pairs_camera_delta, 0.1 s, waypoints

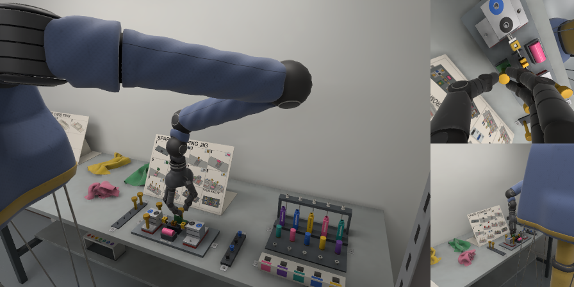R -134 256 1113, 2 93 38, -87 20 -45, 12, tips 0 -18 176, 15 16 177, -15 19 177. Base. Camera 1543, -3 -92 -38

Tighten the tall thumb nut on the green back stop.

position x=-1 y=+0 z=-1 rotation rx=+1.0 ry=+42.3 rz=+17.4 grip=-12 thumb thumb_x=+0 thumb_y=+9 thumb_z=-3 index index_x=+0 index_y=-7 index_z=-2 middle middle_x=+0 middle_y=-9 middle_z=-3
